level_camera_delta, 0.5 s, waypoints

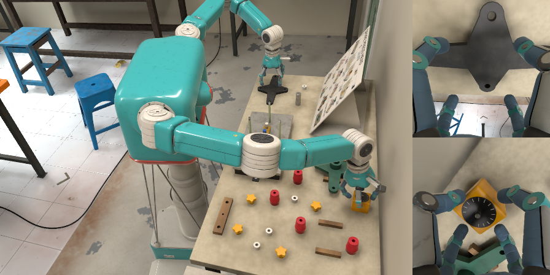R 361 929 722, 18 98 -6, -91 19 36, 52, tips 0 -32 123, 33 0 123, 0 33 123, -33 0 123. L 184 927 1418, -1 100 0, 51 1 -86, 95, tips 0 54 123, 54 0 123, 0 -54 123, -54 0 123. Base. Camera 983, -8 66 75, 99 13 0

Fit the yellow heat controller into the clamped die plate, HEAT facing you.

R504520500500500500498t500501500i492500500m500499500r508500500 L500501499500498500501t500500500i500500500m500500500r500500500 B500500500
